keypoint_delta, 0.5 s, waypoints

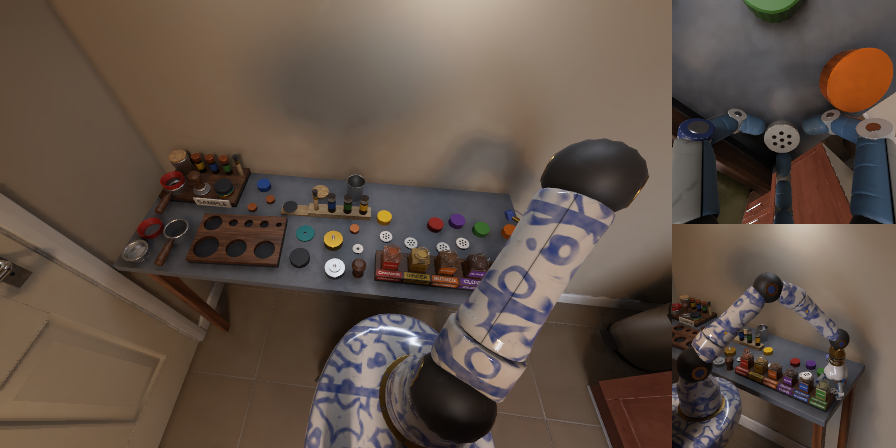R 530 699 382, 0 100 0, 99 0 16, 45, tips 0 -30 132, 26 15 132, -26 15 132. Base. Camera 1519, 0 81 58, 100 0 0

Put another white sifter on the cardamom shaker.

R500502500525500504473501495t500507498i490494496m511494496 B500499500
